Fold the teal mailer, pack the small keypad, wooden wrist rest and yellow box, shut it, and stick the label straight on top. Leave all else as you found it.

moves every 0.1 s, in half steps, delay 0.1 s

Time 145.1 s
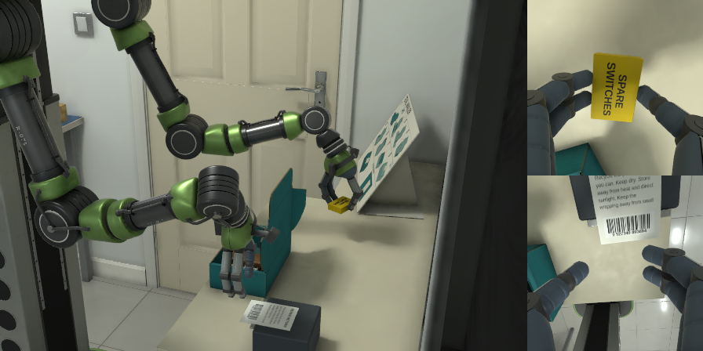C523 R488668505508600498469501405053t500465645i512535646m488536647e399639519 L550674611510599512574501433041t500529645i512471647m488471647e445635629

B459530503
R505504494500500500500 B467523502
B479515501
hold
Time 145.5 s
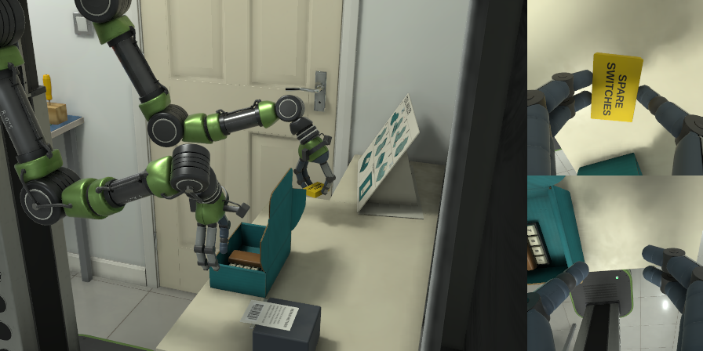C523 R474667526509600497469500405053t500465645i512535646m488536647e387638537 L535674632511599511575499433041t500529645i512471647m488471647e432634647

hold
hold
hold
hold
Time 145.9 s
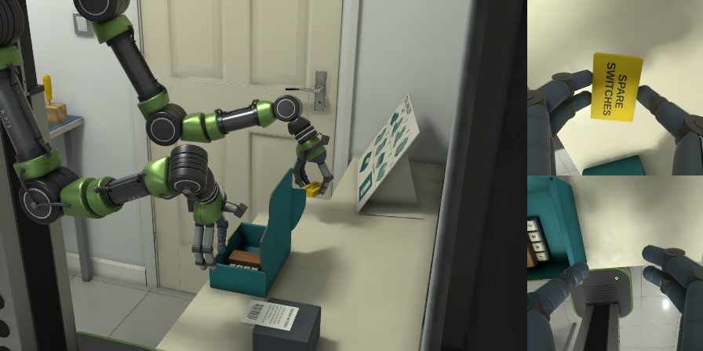C523 R474668526508600498469500405053t500465645i512535646m488536647e386638539 L535674632510599512575500433041t500529645i512471647m488471647e431634649

hold
hold
hold
hold
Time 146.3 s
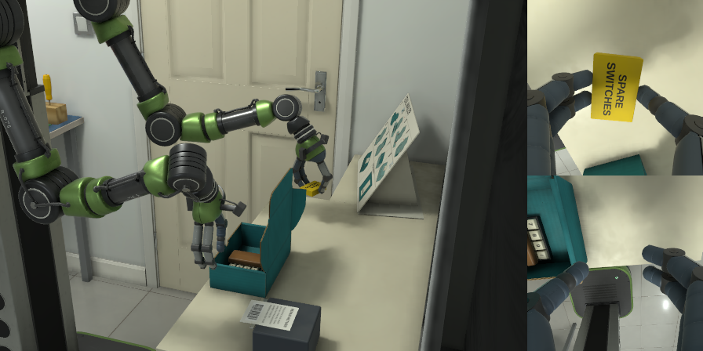C523 R473667527509600497469500405053t500465645i512535646m488536647e386639539 L534674633511599512575500433041t500529645i512471647m488471647e431634649

hold
hold
hold
L492498496500502500500
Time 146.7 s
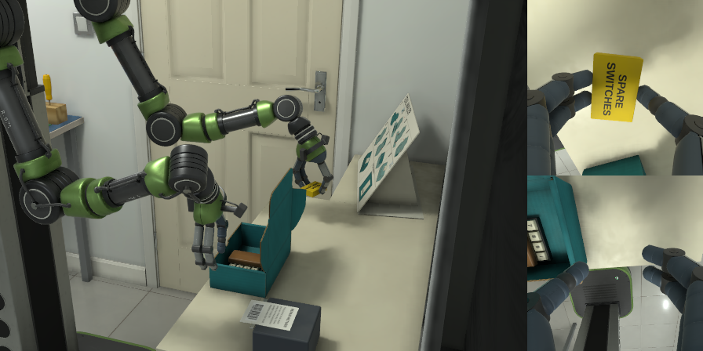C523 R474667527508600497469500405053t500465645i512535646m488536647e386639539 L535674633510599512575500433041t500529645i512471647m488471647e431634649

L473498470500514500500
L451498439500528500500
L433498417500538500500
L426498410499542498500
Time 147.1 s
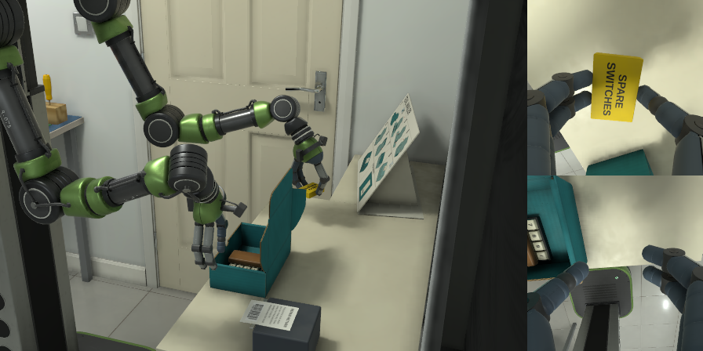C523 R474667527508600497469500405053t500465645i512535646m488536647e386639539 L531674629511599511570500429041t500529645i512471647m488471647e429635648

L424498412499542498500
L425498413500544500500
L428498414500544500500
L429498415500544500500
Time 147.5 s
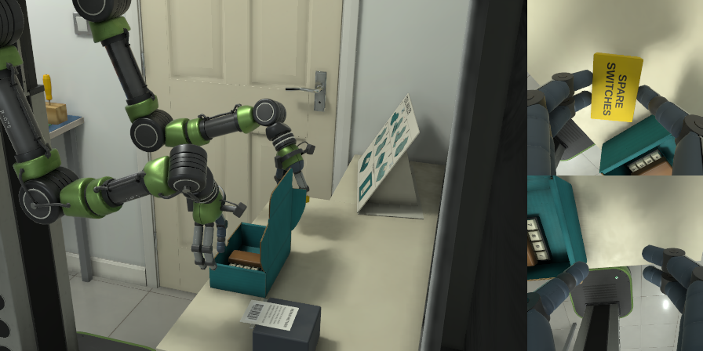C523 R474667527508600497469500405053t500465645i512535646m488536647e386639539 L519674613515599508550500413041t500529645i512471647m488471647e420638646

L430496417498542501500
L433498420498542501500
L437498419498542501500
L440498420500542500500
